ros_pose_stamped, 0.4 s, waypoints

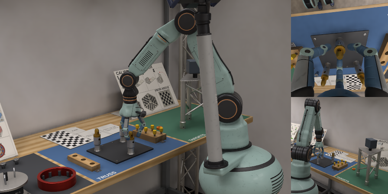R 352 172 96, -1 0 -100, 64 77 0, 49, tips 0 -33 146, 28 16 146, -28 16 146. Base. Camera -768 1410 698, 62 -74 -25, -77 -64 -1
pose: {position: {x: 0.3516, y: 0.1720, z: 0.0957}, orientation: {x: -0.339, y: -0.941, z: 0.001, w: 0.004}}
gripper: {position: 0.0485}
thumb: {thumb_x: 0.0000, thumb_y: -0.0325, thumb_z: 0.1464}
index: {index_x: 0.0280, index_y: 0.0159, index_z: 0.1463}
middle: {middle_x: -0.0275, middle_y: 0.0164, middle_z: 0.1464}
base: {forward: 0.0000, left: 0.0000, turn_left: 0.000}

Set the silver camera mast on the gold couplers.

pose: {position: {x: 0.3584, y: 0.1291, z: 0.1553}, orientation: {x: -0.484, y: -0.875, z: 0.032, w: 0.008}}
gripper: {position: 0.1229}
thumb: {thumb_x: 0.0000, thumb_y: -0.0690, thumb_z: 0.1464}
index: {index_x: 0.0599, index_y: 0.0349, index_z: 0.1464}
middle: {middle_x: -0.0601, middle_y: 0.0345, middle_z: 0.1464}
base: {forward: -0.0001, left: 0.0000, turn_left: 0.000}
